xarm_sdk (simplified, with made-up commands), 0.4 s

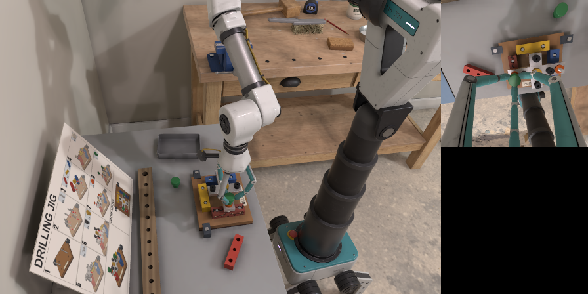R 434 53 104, 0 0 -100, -68 -73 0, 23, tips 0 -18 198, 16 8 199, -15 9 198. Camera 660 639 944, -21 -67 -72, -97 25 5
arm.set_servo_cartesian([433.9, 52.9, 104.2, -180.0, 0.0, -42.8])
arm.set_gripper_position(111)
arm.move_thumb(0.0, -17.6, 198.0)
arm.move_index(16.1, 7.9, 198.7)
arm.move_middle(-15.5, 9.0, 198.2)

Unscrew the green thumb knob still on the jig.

arm.set_servo_cartesian([433.7, 52.6, 104.6, -180.0, 0.0, -32.0])
arm.set_gripper_position(123)
arm.move_thumb(0.0, -18.8, 198.1)
arm.move_index(17.7, 9.1, 199.0)
arm.move_middle(-16.7, 10.1, 198.3)
